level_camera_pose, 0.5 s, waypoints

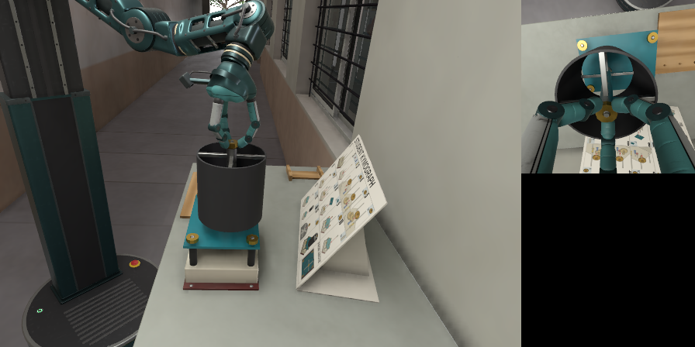R -50 251 664, 0 100 0, 54 0 84, 18, tips 0 -17 150, 12 7 151, -19 11 152. Base. Camera 586, 3 44 90, 100 -6 0
R488563416500600500554500584018t500500500i500500500m500500500 B500500500

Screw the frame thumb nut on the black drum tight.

R488563416500600500554500584024t500528482i464482469m539478468
